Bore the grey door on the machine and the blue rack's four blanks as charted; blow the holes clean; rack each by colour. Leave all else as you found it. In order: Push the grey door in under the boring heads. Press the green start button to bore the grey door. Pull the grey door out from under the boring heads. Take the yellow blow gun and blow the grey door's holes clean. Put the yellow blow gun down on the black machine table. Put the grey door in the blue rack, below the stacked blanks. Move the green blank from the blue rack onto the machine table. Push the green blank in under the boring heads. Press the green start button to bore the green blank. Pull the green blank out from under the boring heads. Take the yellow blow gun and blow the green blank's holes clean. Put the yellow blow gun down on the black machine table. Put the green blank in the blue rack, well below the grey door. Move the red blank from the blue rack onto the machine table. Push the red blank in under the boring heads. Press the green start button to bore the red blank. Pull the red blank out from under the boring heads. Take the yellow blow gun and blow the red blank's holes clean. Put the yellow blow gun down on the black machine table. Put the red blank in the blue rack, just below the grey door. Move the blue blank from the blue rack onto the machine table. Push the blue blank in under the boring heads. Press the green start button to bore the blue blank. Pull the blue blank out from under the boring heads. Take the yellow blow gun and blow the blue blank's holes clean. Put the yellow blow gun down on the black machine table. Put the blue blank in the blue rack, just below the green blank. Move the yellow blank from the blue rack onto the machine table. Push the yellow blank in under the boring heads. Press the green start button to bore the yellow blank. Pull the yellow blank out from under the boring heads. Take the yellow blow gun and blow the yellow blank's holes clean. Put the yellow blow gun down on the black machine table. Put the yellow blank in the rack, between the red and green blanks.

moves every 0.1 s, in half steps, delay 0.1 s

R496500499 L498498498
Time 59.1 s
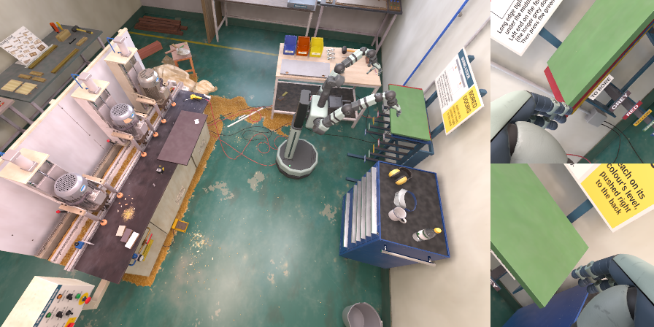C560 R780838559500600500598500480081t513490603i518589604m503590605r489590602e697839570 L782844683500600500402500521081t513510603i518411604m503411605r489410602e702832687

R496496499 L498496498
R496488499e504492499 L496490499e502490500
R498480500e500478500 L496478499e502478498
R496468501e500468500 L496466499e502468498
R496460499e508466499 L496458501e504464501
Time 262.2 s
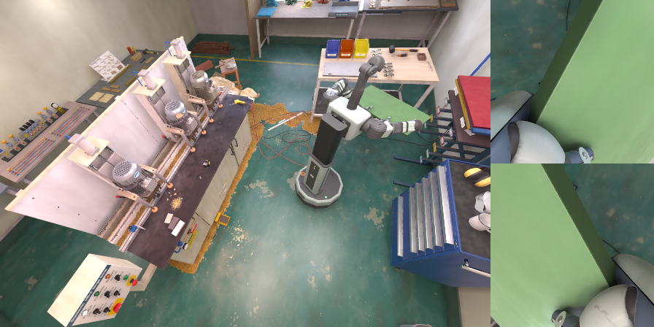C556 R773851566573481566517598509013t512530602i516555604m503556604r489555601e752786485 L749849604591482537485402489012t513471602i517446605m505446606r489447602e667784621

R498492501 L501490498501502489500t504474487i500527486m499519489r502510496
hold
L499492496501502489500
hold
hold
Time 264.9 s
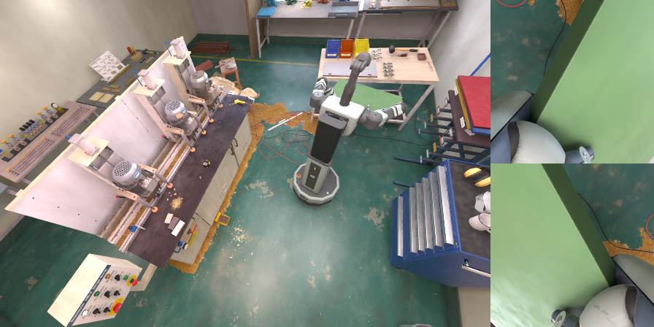C556 R740850614548480585513598516013t513530602i517555604m503555604r489555601e746785529 L706849643575479563487402484012t513470602i518446605m504446605r489446602e627783632

L497490497502502491500 B498516568
L499490496 B498517572
Li498526487m495521489 B498517574
B498518577
L499492498504500493500 B498519578
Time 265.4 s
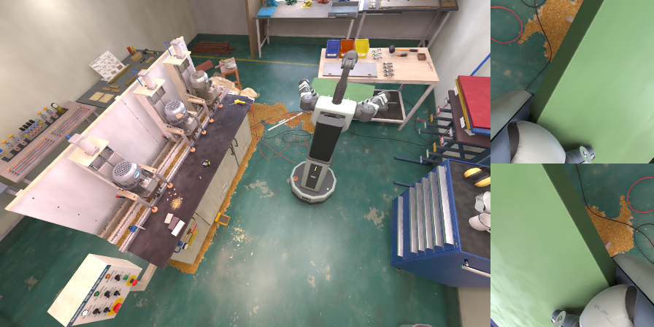C556 R701850645523479595509598519013t513530602i517555604m503555604r489555601e731785564 L661849663555480581491402481012t514471603i519446605m508445605r489446602e588782632

R497492497506498498500 L501492496504500493500 B498520581
L501492496504500493500 B498520583
R495492497506500498500 L499490496504500493500 B498520584
Rt501522490i500475488 L501490496 B498520584
L503490495505500494500 B498520584
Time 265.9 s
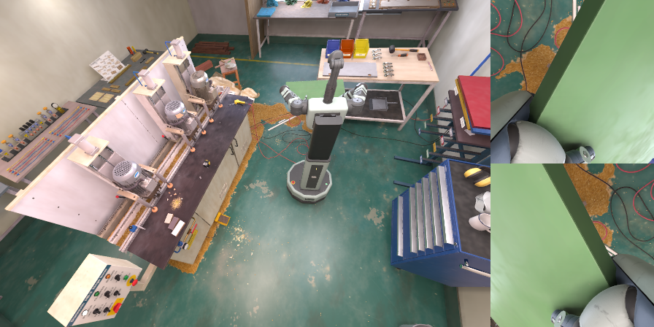C556 R647850666492480598503598520013t513530602i517555604m503555604r489555601e702785598 L603849671527480594497402480012t514471603i518446605m507445605r489446602e545783619

B497520584
B497520584
R498492494504498501500 B498520584
B498520585
L502492499505500496500 B498519582
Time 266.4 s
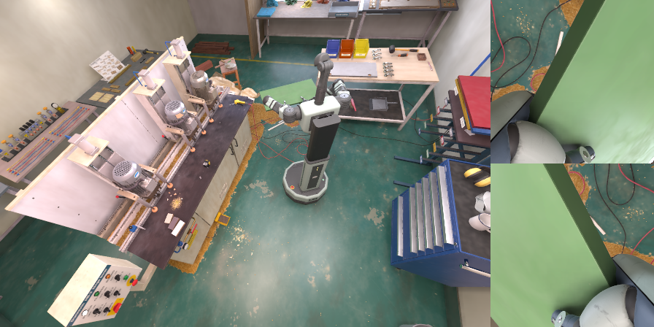C556 R588850669461481590497598520012t512530602i515555604m503555604r489554601e662785621 L546849659495481598503402481012t514471603i518446605m507445605r489446602e506783591

B498519580
B498519580
L505490496 B498518578
L505490496506500498500 B498518575
B498517572
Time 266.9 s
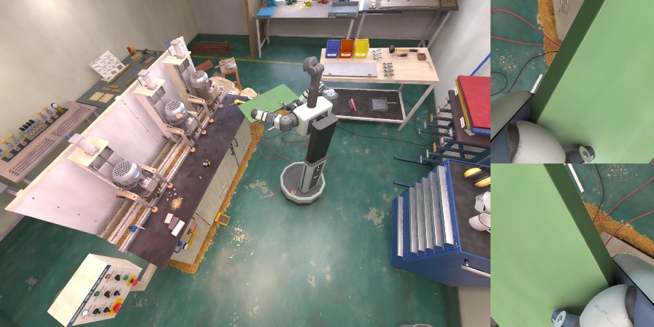C556 R535850655436481574492598518012t512530602i515555604m503555604r489554601e620786632 L497849633466482592508402484012t514471603i518446605m507446605r489446602e480783555

B498517569
R503492495504500505500 B499516565
B499514560
L505490503506500500500 B499513557
R504492499 B499513554
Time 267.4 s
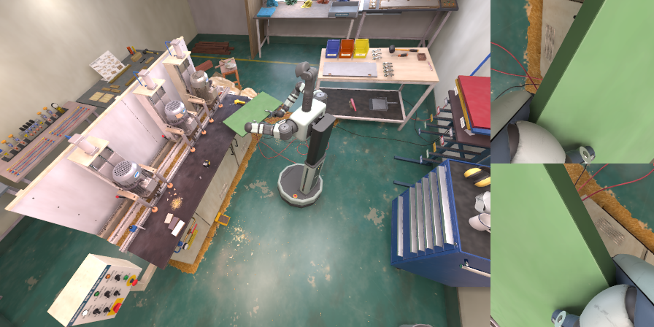C556 R496850631419482556488598515012t512530602i515555604m503556604r489555601e583786630 L465849600444483581511402487012t514471603i518446605m507446605r489446602e467783519

Lm498520490r502511495 B499512549
L504492499507500502500 B499510544
R501492498502498506500 Lm500517492r501510496 B499509539
R504494499 L505490503505500503500t503473487i498526487m505513495 B500509535
B500507529
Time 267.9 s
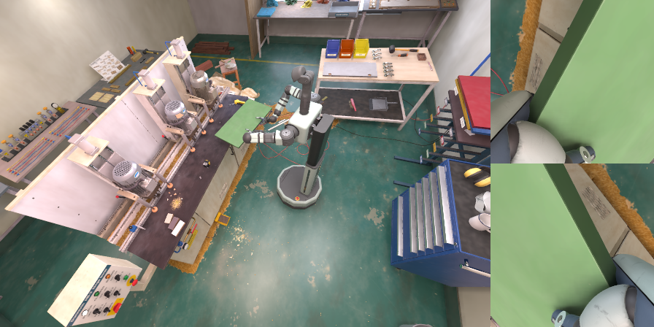C556 R475850611411482542487598513012t512530602i515555604m503555604r489555601e559786623 L449849576432483571513401489012t514471603i518446605m499446605r489447601e464783492

Lm503515493 B500506524
Lm502517492r501509496 B499504519
B500503514
B500502509
B501501505
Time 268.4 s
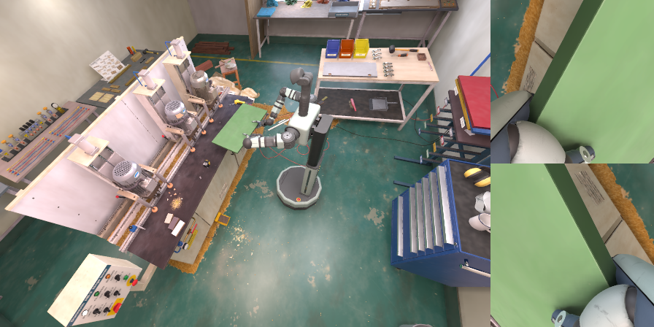C556 R465851599408482534486598512012t513530602i515556604m503556604r489555601e547786618 L442849562426484565514401491012t514470603i518446605m501446605r490446601e464784480

B507497509
Rt500522489r501492497 B518493521
L499494504505500503500 B530490535
B538488544
B542486549
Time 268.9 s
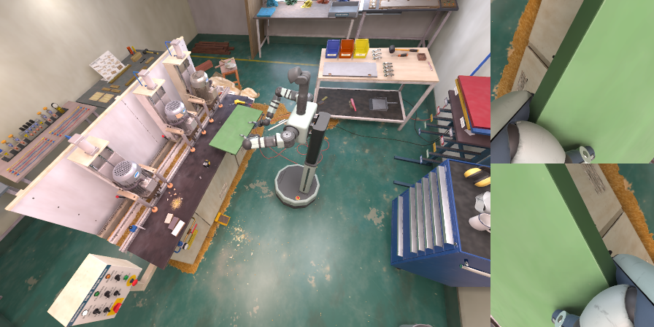C556 R452850597405482527484598511012t512531602i515556604m503556604r490555601e535786621 L432848558421484559514401492012t514470603i518446605m501446605r490446601e461784477

B540487547
B535488541
B525491530
B514495517
L512486498504500505500
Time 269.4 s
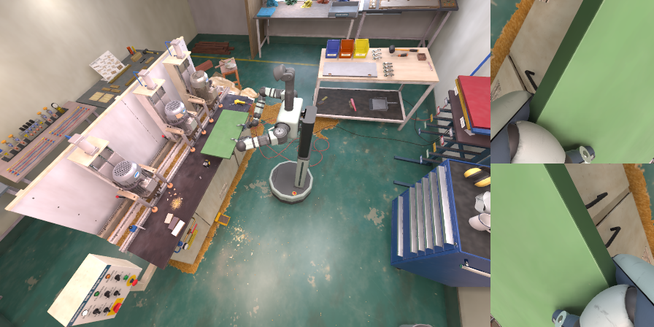C556 R425851591402483512484598508012t512531602i515556604m503556604r490555601e502786628 L411849550413484546515401495012t514470603i518446605m501446605r490446601e452783474

R509490495500500506500 Lt502474486i498527486r501508497
hold
hold
R496496499 L497496503
hold
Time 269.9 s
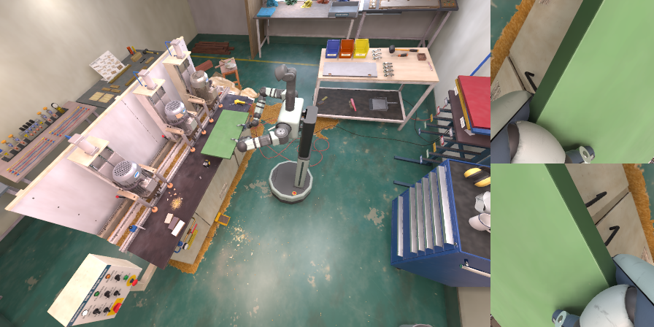C556 R426850591402483512484598508012t512531602i515556604m503556604r490555601e501786629 L412848549413485546515401495012t514470603i518446605m501445605r491446601e452784473

hold
hold
hold
R506494498504500499500 L506492498502502493500 B500498495
B499494483
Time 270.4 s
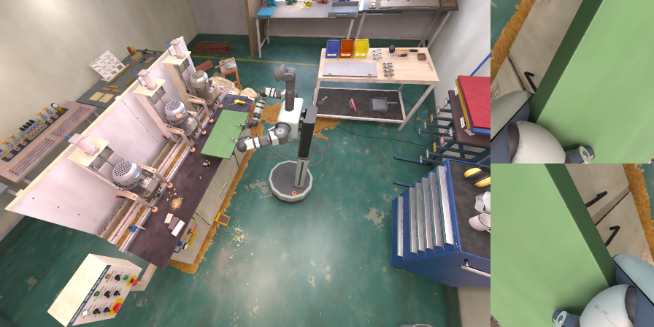C556 R425850591402484512485598509012t512531602i515556604m503556604r490555601e501786629 L412849549413486547514401495012t514470603i518446605m501446605r491446601e452784473

Lt502474487m503518491r500507497 B499490471
B499489469
R507492508 B500493481
L504492499
Rt500521490i502474488m501486493r500493497
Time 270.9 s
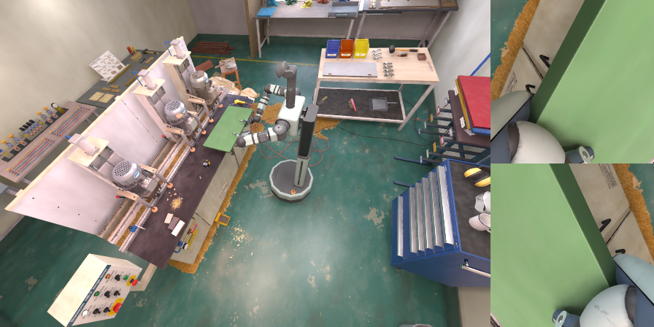C556 R434851607403487520489599510012t512531602i514556604m503556604r490554601e513787638 L417849567417490554509401496012t513470602i519446605m505445605r490446601e450785483

hold
R500492492501500510500
R506492505499500511500t501521490i499475489 L505490503505500509500
L506490507505500511500
R504492505
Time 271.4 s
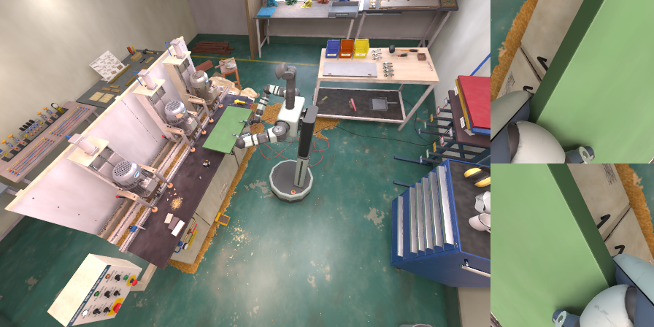C556 R432851604403486520488599510013t512531602i518556605m503556604r489554600e512787637 L415849564416488554510401494012t513470603i519446605m506445605r490446601e450784483

L504492499504500505500
hold
R503494497502500501500 L503494495504500499500
R502502499 L502500499
R499516502500500506500 L499514502504500505500
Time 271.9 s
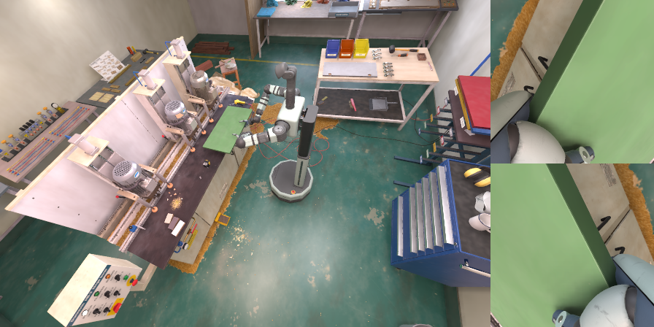C556 R432851605403487520489599511013t512531602i517556604m503556604r489554600e512787638 L416849564416489554510401495012t513470603i519446605m506445605r490446601e450785483

R491536505499498511500 L493536504505500511500
R485554505497498511500 L487556504506500513500
R484562503497500511500 L487562504505500511500
R490558501499500511500 L490556503507500510500
R496546499 L496544501507500508500
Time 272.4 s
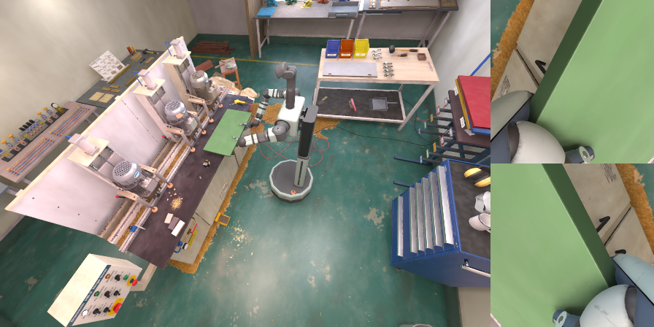C556 R429866606403485520486599509013t511531602i517556604m503556604r489555600e509794632 L412864566416486553513401494012t513470603i518445605m506445605r490446600e452792491

R502536499498498507500 L502534499504500505500
R506524498497500503500 L506524498502500501500
R506516498498500499500 L506516498502500499500
R502506499498500499500 L504506499502500499500t503474487i498528486m499519490r501506498
R502502499 L502500499
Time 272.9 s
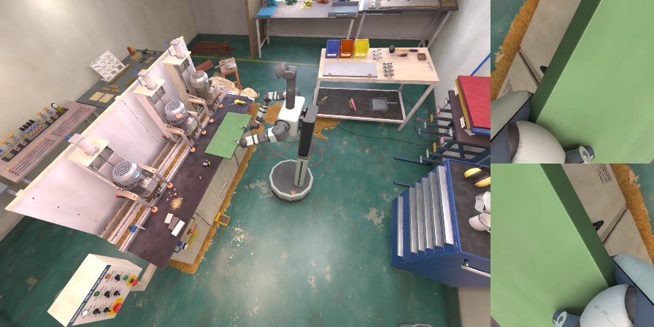C556 R428875606403487520489599507012t511530602i517556604m504556603r489555600e509801627 L412873566416488553511401495012t514470603i518446605m506446605r490446600e454799494

R504502499499500502500 L504498499502500501500
Rt503523489r501494498 L504494499503500503500t503473486m495519490
hold
hold
R506500498497500503500t502516494i500485494m500492496r500496499 L504498499499500502500t502481492i499518492m503513494r500503499
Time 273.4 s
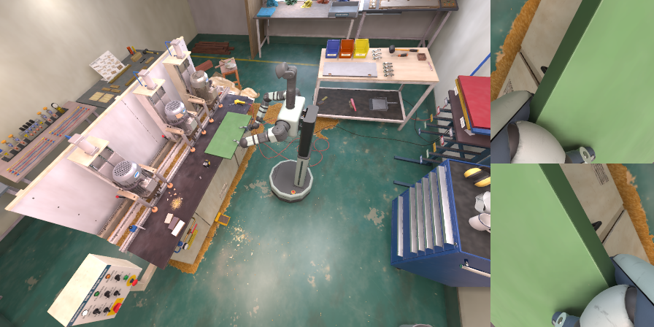C556 R428875606403488521489599506012t511529602i517554604m504554603r489554600e509801627 L412874566416488552511401495012t514471603i518446605m500447604r490447600e454800495

Rt500504499i500496499m500498499r500499500 Lt501495499i500504499m503503499r501501500
Rt500499500i500501500m500501500r500501500 Lt500500499i500499500m503499500r501499500
R506500498501500502500 L504496499t500500499m501499500r500499500
Ri500501500m500501500r500501500 L504498499502500499500t500501500i500500499m501500500r500499500
R504500499500500500500t500500499 Li500500499m500500499r500499500
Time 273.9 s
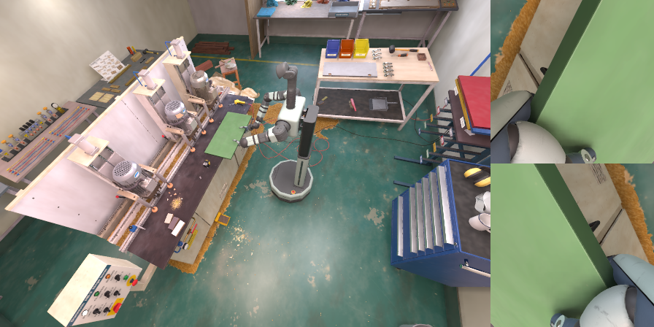C556 R429875606403489521490599505017t511527603i518556604m504556603r489556600e509802627 L412873566416488552511401496016t514473603i518443605m503444605r491445601e455800495

Rt500497500i499503500m500503500r500503500 L504498499499500498500t500504501i500498500m500497500r500496500
R506498498t501489501i500508500m500508501r500508501 L506498498t499510501i500493501m500492500r500491501
R511498495500498500500t502482502i500512501m500512502r500512501 L511498495t499515501i500488501m500488501r499488501
R519498492t502478501i500513501m500514502r500514501 L520500490t499514500i500488500m500488500r499487501
R534498488500500500500i500513501m500513501r500513501 L535500485499500498500t500513501i499489500m500489501r499487500
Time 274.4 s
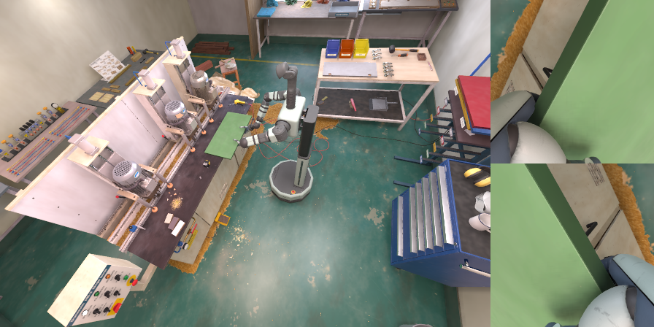C556 R430876606403490520490599504040t512514604i518566605m504566605r489566602e509801628 L413873565415489552510401496038t513484604i518434606m503434605r490434602e454799494

R549498481t500489500i500512500m500512500r500513500 L548498479t500512500i499490500m500490500r499488500
R560498476t500492501i500511500m500512500r501511500 L560498476t500512500i500489500m500489500r500489500e497492503
R562496477t500491500i500511499m500512500r501512500e493492498 L561498473501502502500t500511500i500490500m500489500r500489500e497490511
R560490490501502502500t500491499i500509499m500510500r500507500 L550490466501500502500t500511500i500490499m500489500r500489500
R555482509499504502500t500493499r500506500 L534482454t500510499i500492499m500492500
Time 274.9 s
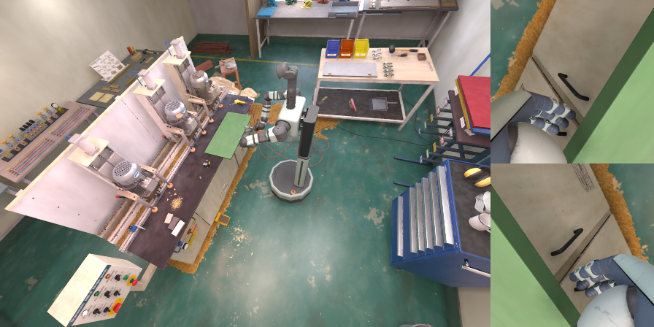C556 R444875601403490520491599504078t513495604i518586605m503586606r490585602e509800629 L427874559416490553509401496073t513503605i518417606m503417606r490415602e454798494

R548468536498504501500r500504500 L511470440501494502500m500495500
R545456560500506500500 L491460428501492502500
R540448571501508502500 L478452421502492499500
R538446578499508502500 L473448416502492499500
R537444581498508501500e530438543 L472448414502492499500
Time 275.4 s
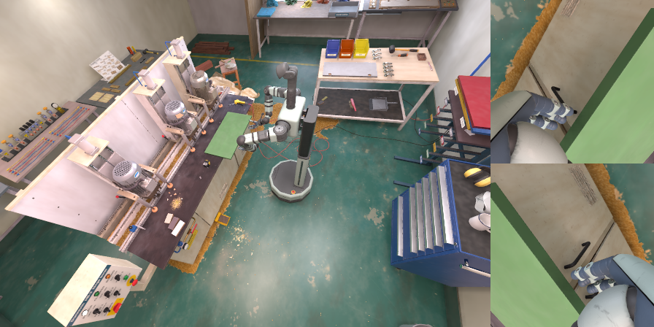C556 R456865614404490526490599504081t513489603i518587605m503590605r490590602e511789636 L426864541413490548509401496081t513511603i518412605m503411606r489410602e450787489

R539444580500508500500e541440546 L470448415502492499500
R537448575501508502500e548448542 L474452420501492502500
R533454569501508502500e549452539 L478456427501494502500
R526464553500506500500e542460529 L483466444500496500500e508460458
R518476532 L489478464500496500500e505472474
